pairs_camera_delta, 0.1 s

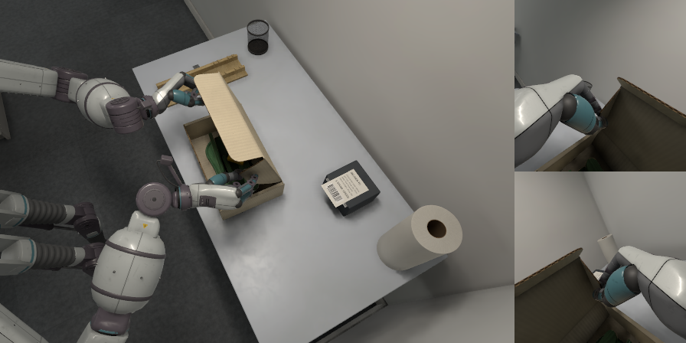R -25 14 870, 58 -39 72, 80 43 -41, 0, tips 25 48 153, 24 73 156, 9 56 79. L -148 -228 986, 88 19 44, -7 96 -27, 0, tips 25 -48 154, 24 -73 156, 8 -56 78. Base. Camera 992, 0 -44 -90

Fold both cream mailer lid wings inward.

R: position x=-20 y=+17 z=+29 rotation rx=+4.0 ry=+6.2 rz=-4.4 thumb thumb_x=-2 thumb_y=+13 thumb_z=-4 index index_x=+3 index_y=-17 index_z=-6 middle middle_x=+0 middle_y=-1 middle_z=+1 | L: position x=-14 y=+27 z=+25 rotation rx=+3.5 ry=+7.9 rz=-2.2 thumb thumb_x=-3 thumb_y=-12 thumb_z=-4 index index_x=+3 index_y=+18 index_z=-5 middle middle_x=+0 middle_y=+0 middle_z=+0 | base forward=+0 left=+0 turn_left=+0.0
